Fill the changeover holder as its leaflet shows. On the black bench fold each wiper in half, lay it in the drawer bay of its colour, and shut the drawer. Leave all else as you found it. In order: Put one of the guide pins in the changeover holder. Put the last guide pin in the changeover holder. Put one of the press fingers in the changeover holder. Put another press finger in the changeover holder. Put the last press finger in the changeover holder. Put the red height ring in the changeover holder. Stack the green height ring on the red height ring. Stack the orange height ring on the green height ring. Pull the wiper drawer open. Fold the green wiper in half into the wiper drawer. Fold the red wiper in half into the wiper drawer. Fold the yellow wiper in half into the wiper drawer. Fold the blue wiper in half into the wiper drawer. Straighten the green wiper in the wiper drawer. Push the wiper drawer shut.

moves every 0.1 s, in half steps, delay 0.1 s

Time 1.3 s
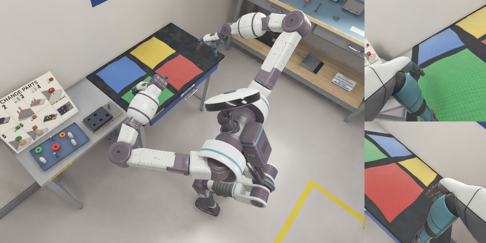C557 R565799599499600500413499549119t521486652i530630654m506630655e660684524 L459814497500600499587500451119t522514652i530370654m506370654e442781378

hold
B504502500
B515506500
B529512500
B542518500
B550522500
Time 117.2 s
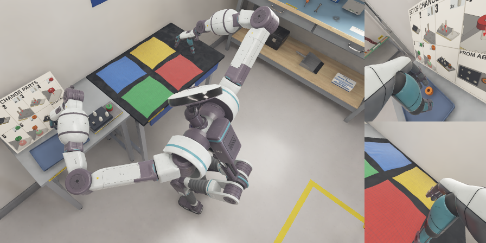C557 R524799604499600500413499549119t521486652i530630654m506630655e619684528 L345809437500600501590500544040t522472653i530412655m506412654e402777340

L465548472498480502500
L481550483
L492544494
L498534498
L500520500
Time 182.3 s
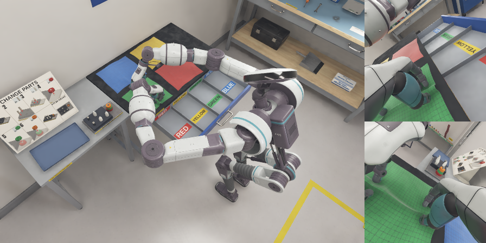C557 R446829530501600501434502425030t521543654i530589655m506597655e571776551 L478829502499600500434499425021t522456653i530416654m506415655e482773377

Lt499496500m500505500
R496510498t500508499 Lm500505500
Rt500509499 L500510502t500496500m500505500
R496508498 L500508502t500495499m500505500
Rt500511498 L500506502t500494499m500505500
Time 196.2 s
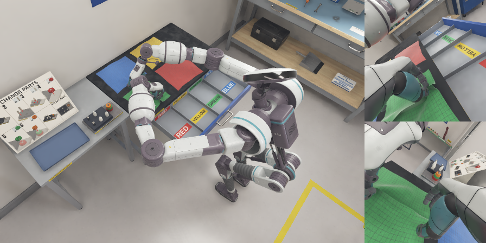C557 R444821528500600500434500425060t521518653i530598655m506598654e570772549 L477823502499600499434499425000t523440651i529421653m506436654e482772377

hold
R498504496
R496510494
R496516492
R496518494
R498522494
R500522498
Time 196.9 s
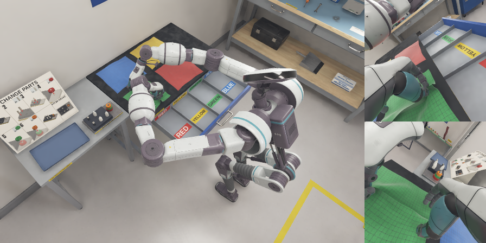C557 R443824526500600500434500425060t521518653i530598655m506598654e569774548 L477823502499600499434499425000t523440651i529421653m506436654e482772377

R500520500
R500514500
R500508500
hold
hold
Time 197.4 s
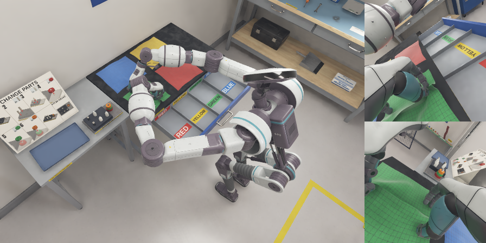C557 R443828526500600500434500425060t521518653i530598655m506598654e569777548 L478823502499600499434499425000t523440651i529421653m506436654e482772377

hold
hold
hold
R500502500
R500504500
hold
R500504500
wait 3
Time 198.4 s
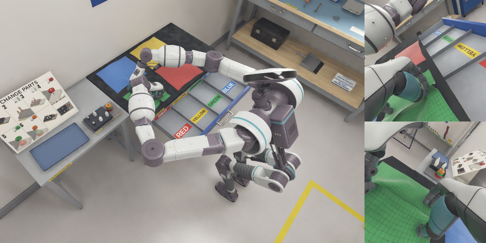C557 R443829526500600500434500425060t521518653i530598655m506598654e569777548 L478823502499600499434499425000t523440651i529421653m506436654e482772377

hold
Ri500500499
Rt500505500i500496500m500497500
Rt500506500i500495500m500495500
hold
Rt500505500i500495500m500495500
R500504500t500504500i500494500m500495500
Rt500504500i500494500
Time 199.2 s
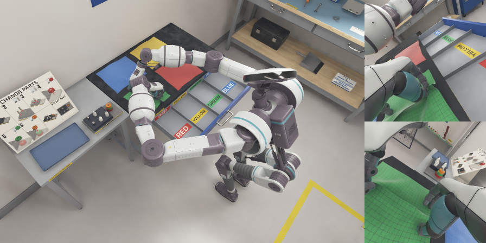C557 R443829526500600500434500425051t521522653i530594655m506592654e569777548 L478823502499600499434499425000t523440651i529421653m506436654e482772377

Rt500505500i500494500m500495500
Rt500505500i500494500m500496501
Rt500505499i500493499m500496500
Rt500506499i500493499m500495500
R500504500t500506500i500493500m500494500
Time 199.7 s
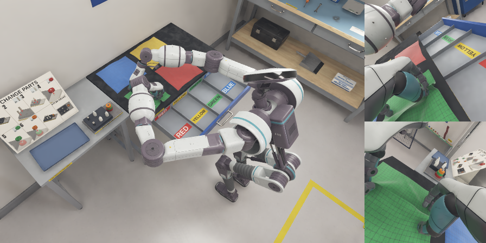C557 R443829526500600500434500425040t521525653i530586655m506586655e569777548 L478823502499600499434499425000t523440651i529421653m506436654e482772377

hold
Rt500505500i500495500m500495500
Rt500506500i500493500m500494500
Rt500506500i500493500m500494500
Rt500507500i500493500m500494500
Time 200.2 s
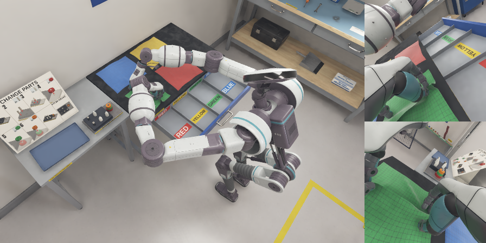C557 R443829526500600500434500425027t521531654i530579655m506577655e569777548 L478823502499600499434499425000t523440651i529421653m506436654e482772377

Rt500506500i500491499m500494500
Rt500506500i500490499m500494500
Rt500506500i500491499m500494500
R500504502t500507499i500493499m500494499
Rt500507499i500493499m500494499
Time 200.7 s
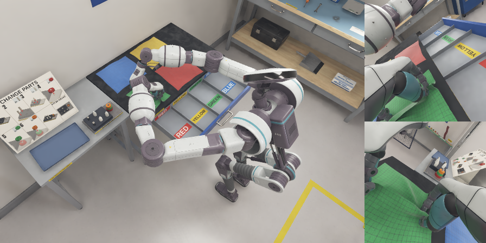C557 R443829526500600500434500425010t521539654i530569655m506568655e569777548 L478823502499600499434499425000t523440651i529421653m506436654e482772377

Rt500508499i500493499m500494499
Rt500503499m500495500
Rt501507498m500499499
Rt502519495i499489496m500496498
R500502500t503529490i499483493m501493496
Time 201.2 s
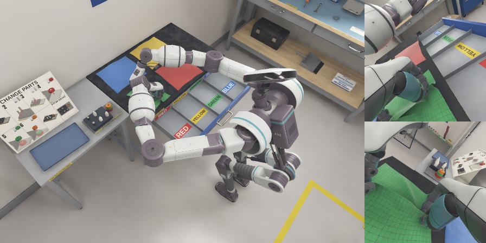C557 R443829526500600500434500425001t521542653i530564655m506563654e569777548 L478823502499600499434499425000t523440651i529421653m506436654e482772377

R500502500t504532488i499480491m501491496
hold
hold
Rt504531488m501490495
R498504502i500479491
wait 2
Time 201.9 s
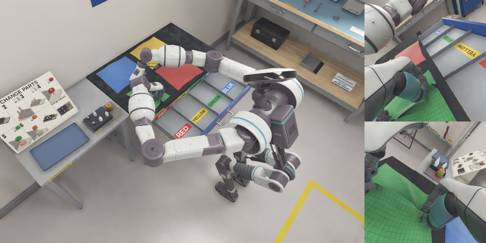C557 R443829526500600500434500425000t521544654i529563655m507563654e569777548 L478823502499600499434499425000t523440651i529421653m506436654e482772377

Rt503532487
R500504500
hold
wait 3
Li500512497
hold
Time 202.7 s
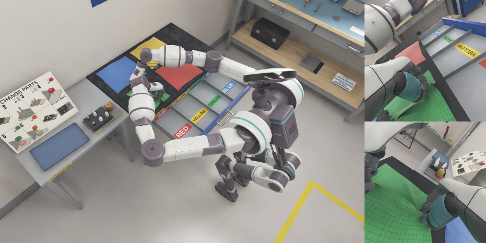C557 R443829526500600500434500425000t522544654i530563655m507563654e569777548 L478823502499600499434499425000t523440651i529421653m506436654e482772377

hold
hold
hold
hold
hold
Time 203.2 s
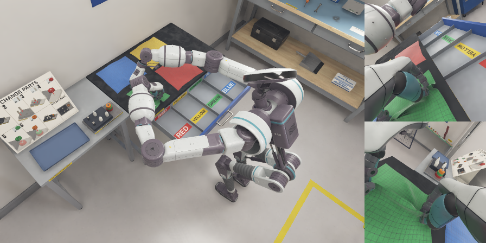C557 R443829526500600500434500425000t522544654i530563655m507563654e569777548 L478823502499600499434499425000t523441651i530421653m506436654e482772377

hold
hold
hold
hold
hold
